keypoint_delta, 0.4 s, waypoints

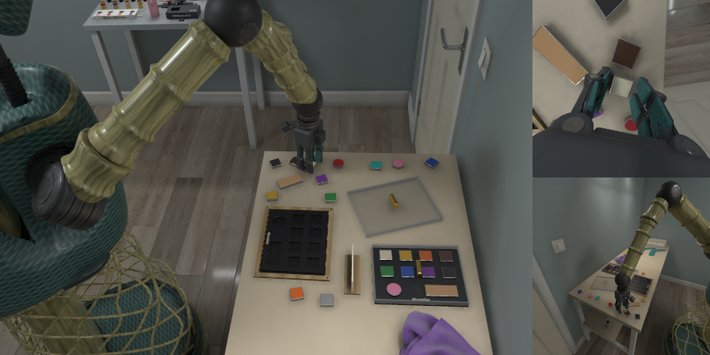R 33 1112 1210, 0 100 0, 56 0 83, 44. Base. Camera 1136, -6 69 72, 100 9 0

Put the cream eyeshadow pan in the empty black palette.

R500499500509500514491500488 B500500500
